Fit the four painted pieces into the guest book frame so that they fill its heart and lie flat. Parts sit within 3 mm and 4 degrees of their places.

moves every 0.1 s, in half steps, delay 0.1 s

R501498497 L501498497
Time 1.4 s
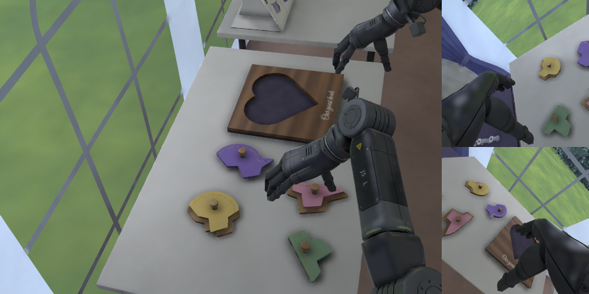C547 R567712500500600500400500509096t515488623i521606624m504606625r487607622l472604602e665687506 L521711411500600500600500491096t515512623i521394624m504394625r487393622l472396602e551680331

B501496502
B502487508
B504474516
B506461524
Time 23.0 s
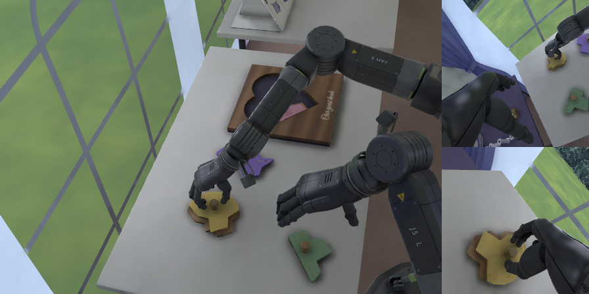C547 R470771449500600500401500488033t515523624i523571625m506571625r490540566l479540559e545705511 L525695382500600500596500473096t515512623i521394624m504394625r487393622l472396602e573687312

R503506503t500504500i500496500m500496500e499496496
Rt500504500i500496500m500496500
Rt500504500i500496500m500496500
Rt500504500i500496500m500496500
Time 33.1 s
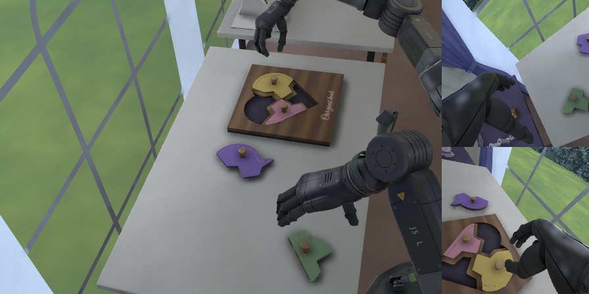C547 R516742566501597475409491461032t515523624i524570625m506570626r490540566l479539559e603714556 L525694383500600500596500473096t515512623i521394624m504394625r487393622l472396602e573687312

R503496497
hold
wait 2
R504498494
R506498489502498499500
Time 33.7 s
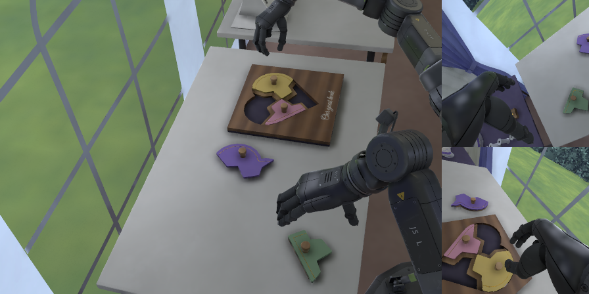C547 R516741565501597475409491461032t515523624i524570625m506570626r490540566l479539559e603714556 L525694383500600500596500473096t515512623i521394624m504394625r487393622l472396602e573687312

R510498481500494500500
R511496474500492500500
R514496464499490498500
R517498455499490498500
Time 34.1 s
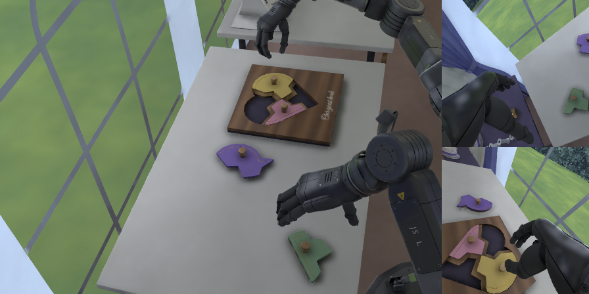C547 R518742562503597475410492457032t515523624i524570625m506570626r490540566l479539559e605716556 L525694383500600500596500473096t515512623i521394624m504394625r487393622l472396602e573687312

R518500448499486498500
R520502441499484498500
R520500432497482499500e512522502
R521502421497480499500
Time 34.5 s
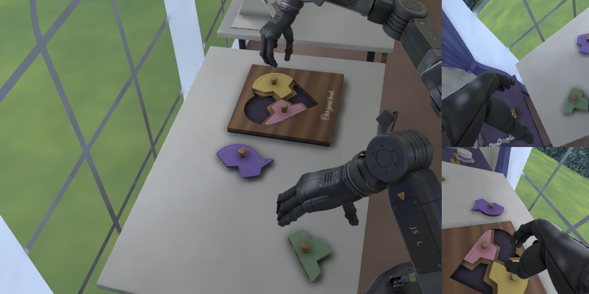C547 R521742551507597475415493448032t515523624i524570625m506570626r490540566l479539559e607719557 L525694383500600500596500473096t515512623i521394624m504394625r487393622l472396602e573687312

R520502415500478500500
R522500408503476501500
R524498402503474503500e487554494 Le496500501
R523496401503472503500e477562492
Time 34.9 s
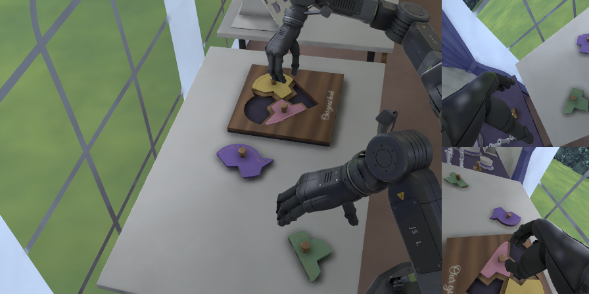C547 R525743534510597477424493436032t515523624i524570625m506570626r490540566l479539559e609722557 L525694383500600500596500473096t515512623i521394624m504394625r487393622l472396602e573687312

R523496384504466505500e463566489
R526498359509458507500e454566486
R528488353513458510500e451552485
R531484372513464510500e456540485
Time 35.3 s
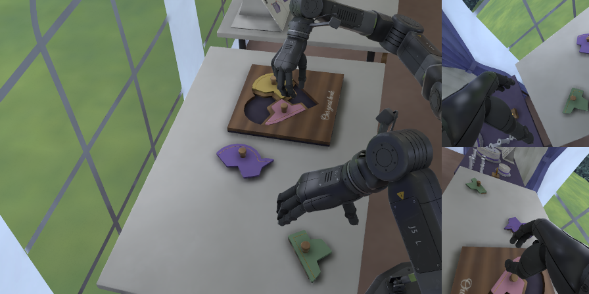C547 R530743517511598483437493423032t515523624i524570625m506570626r490540566l479539559e606731556 L525695383500600500596500473096t515512623i521394624m504394625r487393622l472396602e572687312

R533484403511472511500e463524487
R530488424508476510500e468518489
R529488433509478512500e467516487
R526490440508480510500
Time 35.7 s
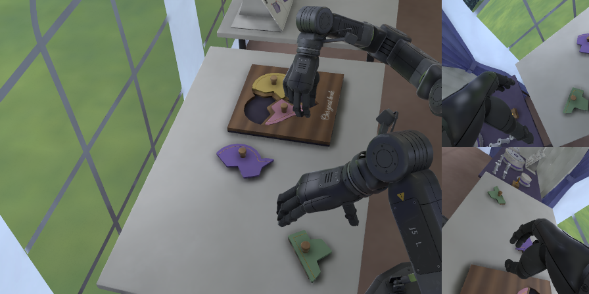C547 R536741498507600493454496411032t515523624i524570625m506570626r490540566l479539559e598737553 L525694383500600500596500473096t515512623i521394624m504394625r487393622l472396602e572687312

R523492450507484508500
R519494460507488508500
R515494473507490506500
R511494483503494503500
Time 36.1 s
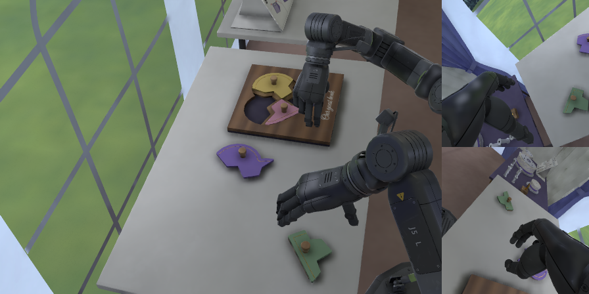C547 R540740489501600499464499407032t515523624i524570625m506570626r490540566l479539559e593738551 L525694382500600500596500473096t515512623i521394624m504394625r487393622l472396602e572687312

hold
R503498497
hold
hold
